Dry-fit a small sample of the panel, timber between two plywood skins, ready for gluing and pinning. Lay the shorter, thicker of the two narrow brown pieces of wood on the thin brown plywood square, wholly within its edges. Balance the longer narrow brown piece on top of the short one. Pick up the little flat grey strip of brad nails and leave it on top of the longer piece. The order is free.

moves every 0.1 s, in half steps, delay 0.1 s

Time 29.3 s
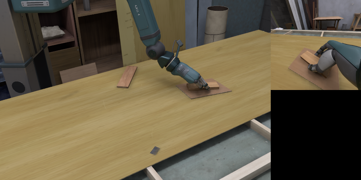C530 R564639483563573527539500408025t516520625i515575626m506545563e483524510

R500500500t500478501i500527499m500498508
Rt499472498i500529497m500499509
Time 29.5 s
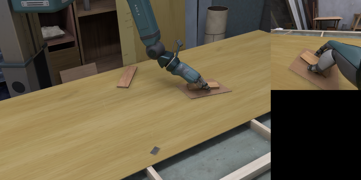C530 R564639483563573527539499408040t517510626i515587627m506544568e483524510

Rt499479497
Rt499487497
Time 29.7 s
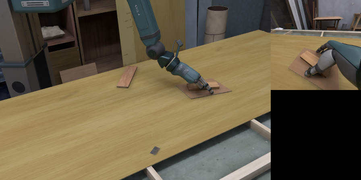C530 R564639483563573527539500408066t516493624i515604624m506543573e483524510

hold
Rm500500501
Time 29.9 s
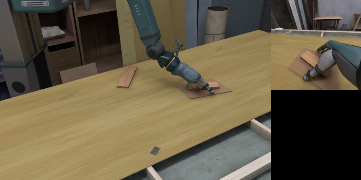C530 R564639483563573527539500408072t515488623i515605624m506543574e483524510

R500494500
R500484500
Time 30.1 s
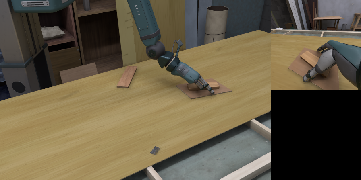C530 R564639483563573527539500408072t515487623i515605624m506543574e483524510

R493468502498498499500
R480450508494496500500
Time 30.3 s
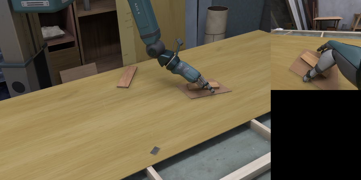C530 R564636483563573526540499408072t515487623i515605624m506543574e483520510

R463444517487490502500t500502501i500498501
R443450525477484505500t500507502i500494502m500500499
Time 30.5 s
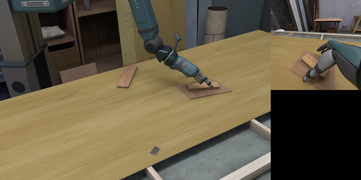C530 R559629485562575524543493410071t515488623i515604624m506543574e482513510

R430464532473482506500t500505501i500496501m500501500
R427476535470480507500t500505501i500495501m500501500
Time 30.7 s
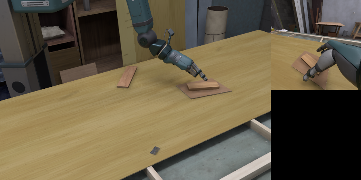C530 R553626487559578521548487413066t515492624i515601625m506544574e481507511

R427484537470480507500t500504500i500497500m500500501
R427488537472480509500t500504500i500500499
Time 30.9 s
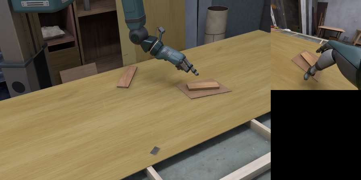C530 R545624490556581517554479419061t515494624i515595627m506544574e481503511

R427492537473480512500t500503501i500501499
R427496535474480515500t500502501m500500498
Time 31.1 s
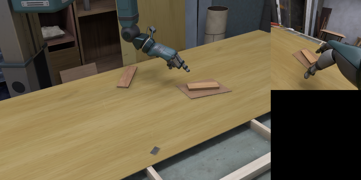C530 R537623494551585512561473425056t515497625i516593627m506544575e480500511

R427500535475480517500t500505499i500498498m500500499
R429500535477480518500t500508498i499498498
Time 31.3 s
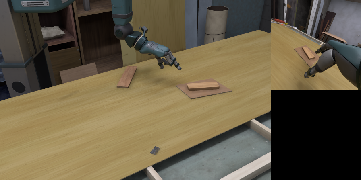C530 R529623497546589507567471432055t515498626i515592627m506544574e479498512

R432502534480480521500i500498497
R432504532482480523500t500504495i500497495
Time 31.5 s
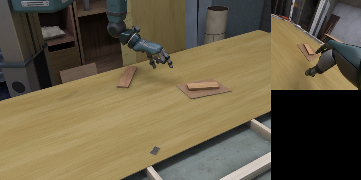C530 R521624500539592503574471440047t515504624i515590625m506544574e479496512

R435506531482480523500t500504493i500496492
R435508531484480524500t500503493i500496492
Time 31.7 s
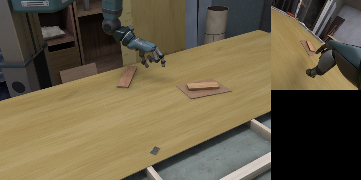C530 R512624504529596498582474449042t515508619i515585620m506544574e478494513

R437510530485480525500t500503493i500496492
R440512528487478525500t500503496i500499499
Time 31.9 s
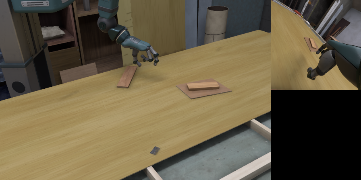C530 R507625506523597496586478455040t515509616i515583616m506544574e478493514

R442516529489478526500t500506498i500496500m500500499
R442520527491478527500t500502499i500499500m500500501
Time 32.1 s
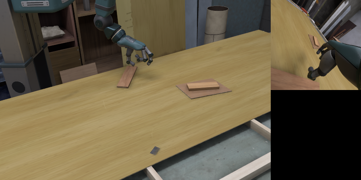C530 R500627509514599493591484463037t515512614i515583616m506544574e478492514

R446524524491478527500t500504499i500495498m500500499
R451528521492480525500t500506499i501493498m500500497
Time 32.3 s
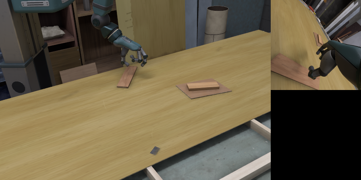C530 R494629511506599490595492470034t515513614i515580615m506544574e478493515

R460528518494484517500t500508499i501492498
R475526511496490511500m500500497
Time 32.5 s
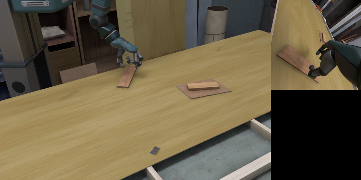C530 R488633514499599487597498478025t515519613i516574613m506544571e479494515

R490518505t500494500i499506500m500500503
R497510501t500496500i499504500m500500502
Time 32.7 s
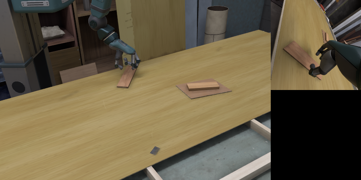C530 R488635514498599487598500479028t515517613i516577614m506544572e480496515

Rt500493498i499507498m500500503
hold
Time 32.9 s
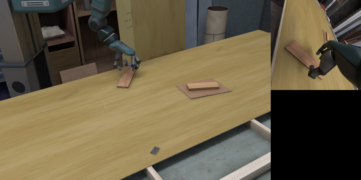C530 R488635514498599487598500479031t515515612i515578613m506544573e480497515

Ri500503499
R500502500m500500501
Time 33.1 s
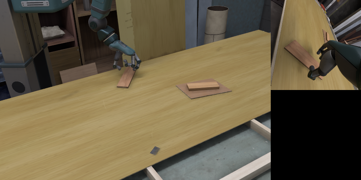C530 R488635514498599487598500478035t516513611i515581612m506544574e480497515

R500510500
R502520501
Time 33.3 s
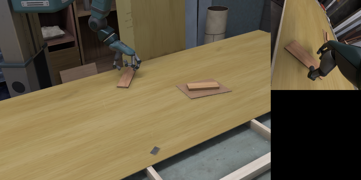C530 R488636514498599487598500478035t516512611i515581612m506544574e480498515

R502528501
R499528502
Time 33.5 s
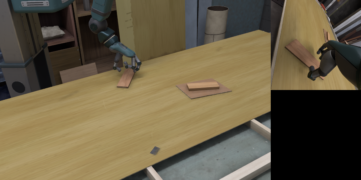C530 R488639514498599487598500478035t516512611i515581612m506544574e481501514

R499526502500500500500
R500522500
